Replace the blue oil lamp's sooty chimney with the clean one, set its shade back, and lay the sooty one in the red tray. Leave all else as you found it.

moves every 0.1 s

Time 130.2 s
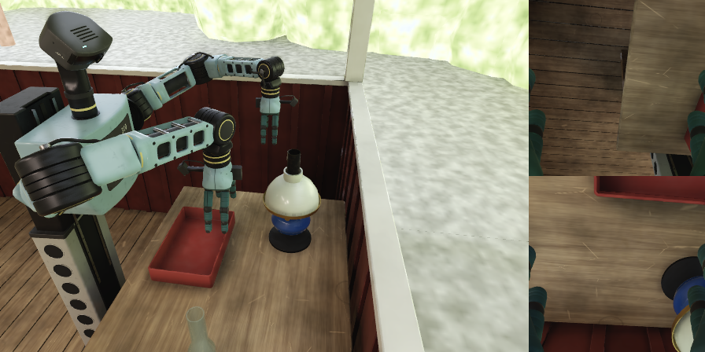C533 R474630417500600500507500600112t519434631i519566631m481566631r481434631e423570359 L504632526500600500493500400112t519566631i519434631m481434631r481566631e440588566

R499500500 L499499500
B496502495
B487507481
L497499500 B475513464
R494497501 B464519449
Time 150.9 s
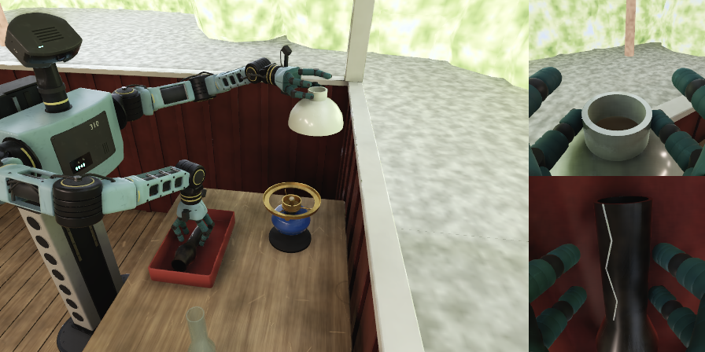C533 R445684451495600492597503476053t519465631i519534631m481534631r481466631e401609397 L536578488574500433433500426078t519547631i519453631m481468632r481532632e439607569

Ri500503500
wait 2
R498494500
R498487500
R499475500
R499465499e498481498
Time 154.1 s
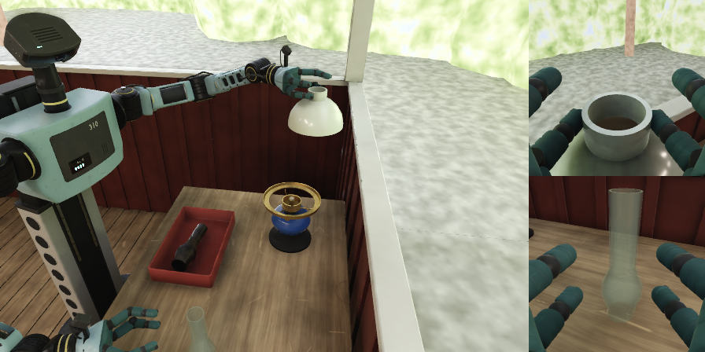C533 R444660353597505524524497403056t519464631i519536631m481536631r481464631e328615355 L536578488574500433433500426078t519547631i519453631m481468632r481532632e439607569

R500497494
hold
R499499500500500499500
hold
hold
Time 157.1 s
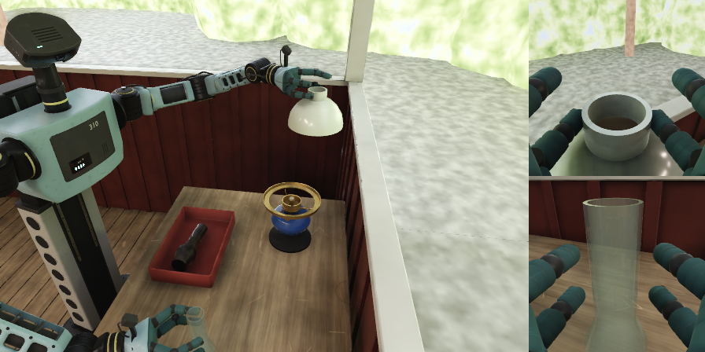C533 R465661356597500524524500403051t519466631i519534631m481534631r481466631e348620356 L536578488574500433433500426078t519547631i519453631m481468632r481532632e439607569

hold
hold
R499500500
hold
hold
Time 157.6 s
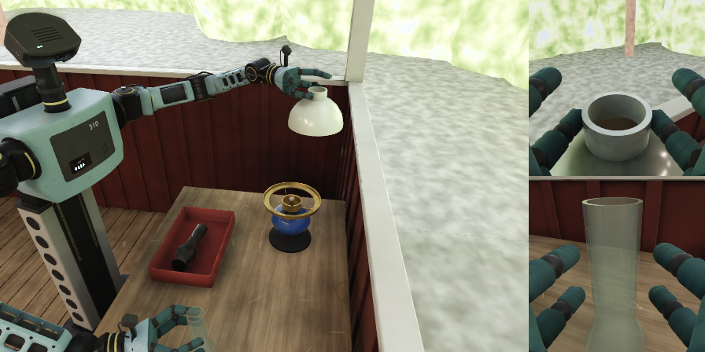C533 R465661356597500524524500403051t519466631i519534631m481534631r481466631e348620356 L536578488574500433433500426078t519547631i519453631m481468632r481532632e439607569

R498499500
hold
hold
Rt500505500i500495500m500495500r500505500
hold
Rt500505500i500495500m500495500r500505500
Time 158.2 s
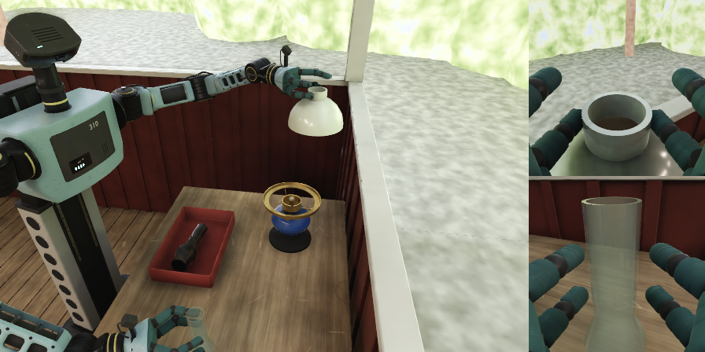C533 R465661356597500524524500403045t519470631i519531631m481531631r481469631e348620356 L536578488574500433433500426078t519547631i519453631m481468632r481532632e439607569

Rt500505500i500495500m500495500r500505500
Rt500505500i500494500m500495500r500505500
Rt500505500m500495500r500505500
Rt500505500i500494500m500495500r500505500
Rt500502500i500497500m500495500r500505500
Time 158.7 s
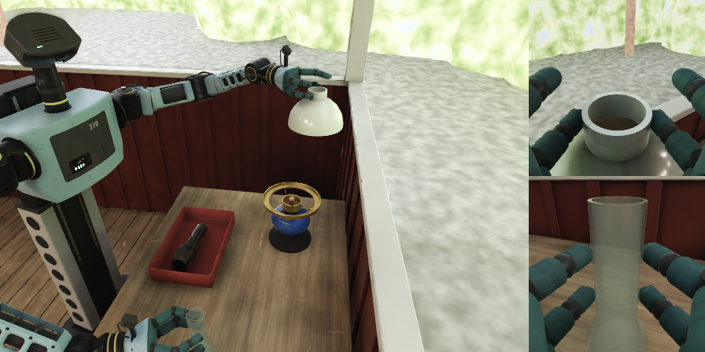C533 R465661356597500524524500403033t519476631i519525632m481525631r481475631e348620356 L536578488574500433433500426078t519547631i519453631m481468632r481532632e439607569

Ri500497499m500498500r500502500
Rt500506498i500490497m500491497r500509497
Rt500511497i500483495m500484495r500516495
Rt500514496i500479493m500480493r500521493
R499496501t500513496r500520493
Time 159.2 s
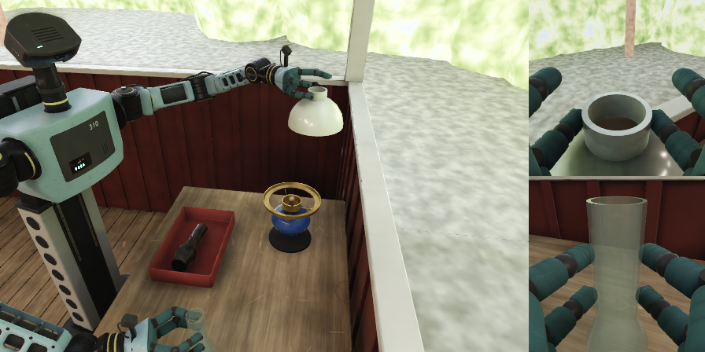C533 R465661356597500524524500403030t519477631i519523631m481523631r481476631e348620356 L536578488574500433433500426078t519547631i519453631m481468632r481532632e439607569

R499489501
R500478502
R502465505
R508458512500498500500
R517455522500496500500
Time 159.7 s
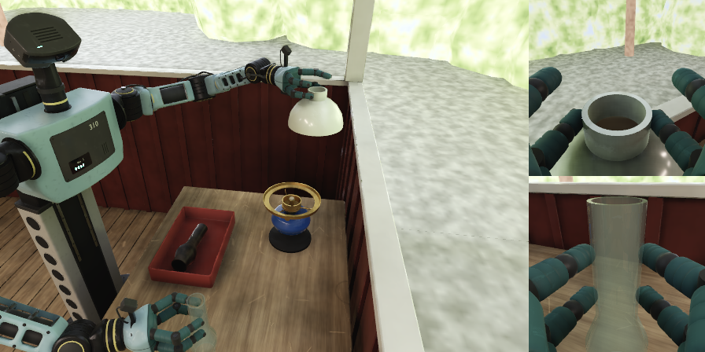C533 R466652357597500524524500403029t519477631i519523631m481523631r481477631e345616355 L536578488574500433433500426078t519547631i519453631m481468632r481532632e439607569

R525458533500495500500
R531461542500494499500
R534463548500493499500
R534465550500493499500
R533467552500493500500
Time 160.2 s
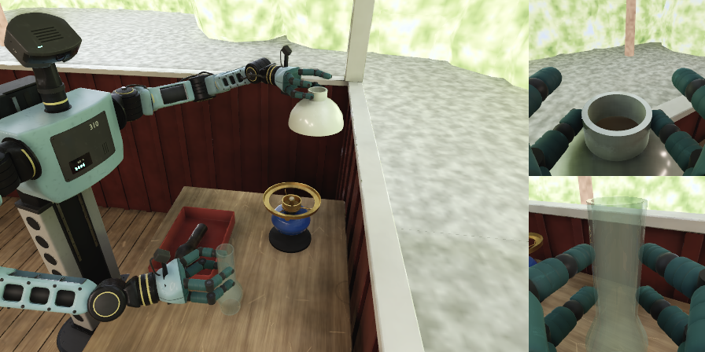C533 R481634376594500534534500406029t519477631i519523631m481523631r481477631e354612356 L536578488574500433433500426078t519547631i519453631m481468632r481532632e439607569

R533468553500492500500
R532470555500492500500
R532472556500493500500
R531473557500493500500
R530475558500493500500
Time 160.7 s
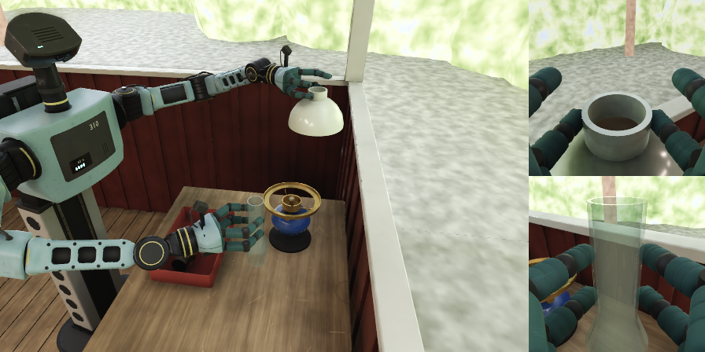C533 R495622400590500544544500410029t519477631i519523631m481523631r481477631e370607362 L536578488574500433433500426078t519547631i519453631m481468632r481532632e439607569

R529477559500493500500
R528478560500493499500
R527480561500493499500
R526482562500493499500
R525483563500493500500
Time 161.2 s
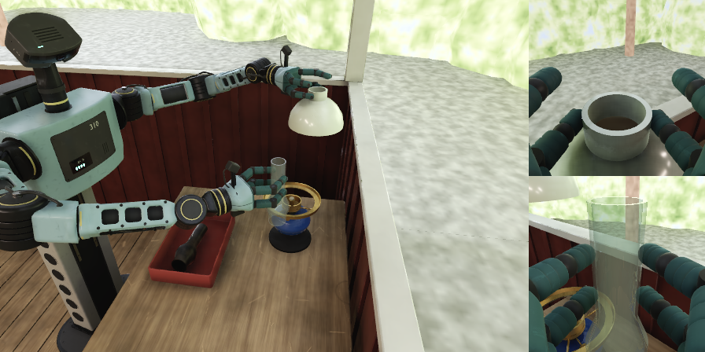C533 R508614426584500554554500416029t519477631i519523631m481523631r481477631e386602375 L536578488574500433433500426078t519547631i519453631m481468632r481532632e439607569

R524485563500493500500
R522487563500493500500
R521491562500494500500
R517496554500495499500
R512505542500496499500
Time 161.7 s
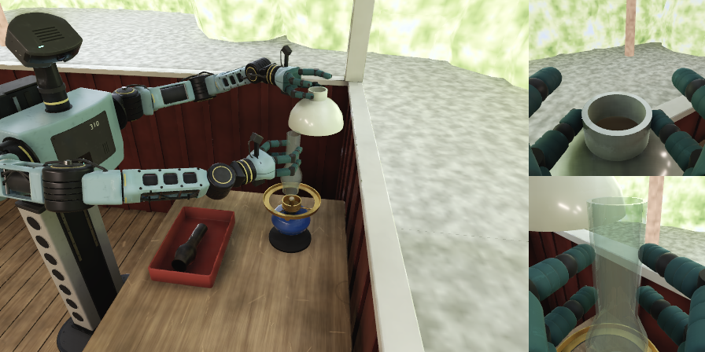C533 R517610451579500561561500421029t519477631i519523631m481523631r481477631e400599396 L536578488574500433433500426078t519547631i519453631m481468632r481532632e439607569

R507515526
R502523513500499500500
R499524504
R498520500
R497513500
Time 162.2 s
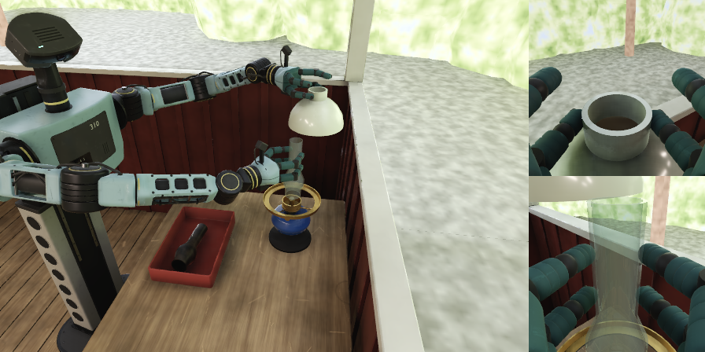C533 R520619458577500563563500423029t519477631i519523631m481523631r481477631e403604403 L536578488574500433433500426078t519547631i519453631m481468632r481532632e439607569

hold
hold
hold
hold
hold
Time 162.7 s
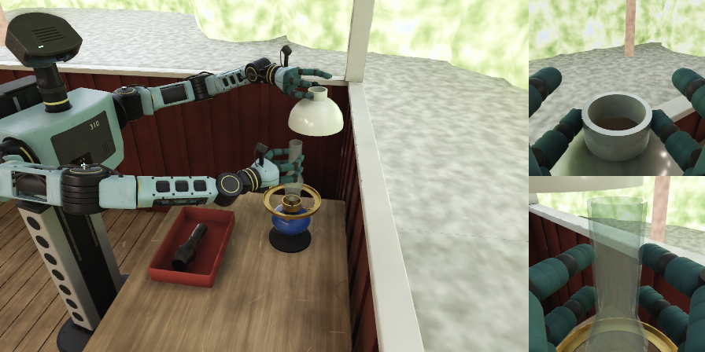C533 R520620458578500563563500422029t519477631i519523631m481523631r481477631e403606403 L536578488574500433433500426078t519547631i519453631m481468632r481532632e439607569

hold
R496498498
hold
hold
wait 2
R497500500
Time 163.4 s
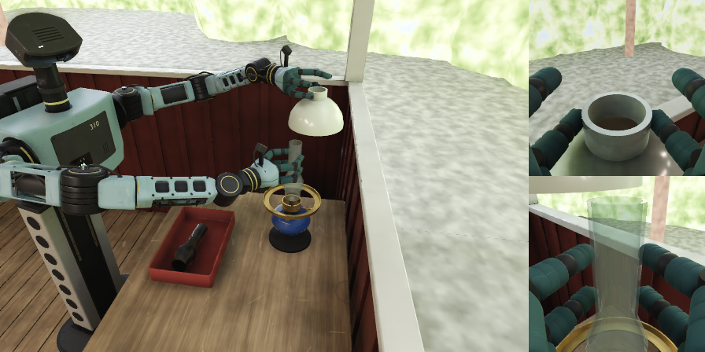C533 R519620457578500563563500422029t519477631i519523631m481523631r481477631e403605402 L536578488574500433433500426078t519547631i519453631m481468632r481532632e439607569

R496502500
R496504499
R496505499
R497505499
R497505500
